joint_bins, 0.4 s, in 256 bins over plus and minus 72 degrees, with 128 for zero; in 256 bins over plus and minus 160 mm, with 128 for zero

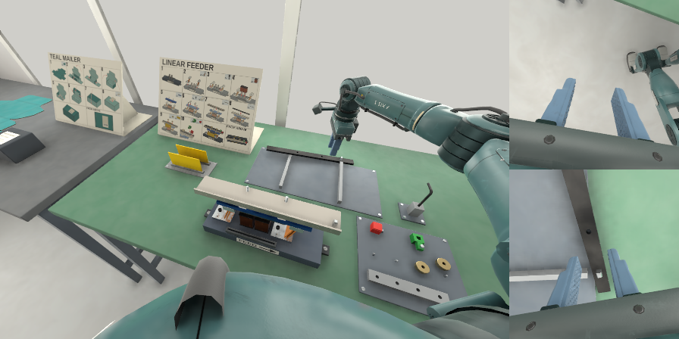R joints 79 43 -83 55 -96 85 -59, 582 -388 60, 0 1 -100, 94 -34 0, 34. L joints 122 89 -101 118 100 -108 4, 329 413 233, 1 0 -100, -43 -90 -1, 45. Torso joints 381. Base. Head -11 45. Camera 109 -16 491, 69 -14 -71, -19 -98 0

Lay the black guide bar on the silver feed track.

126 118 130 124 129 123 134 78 128 128 128 128 128 128 128 105 128 128 128 128 128 128
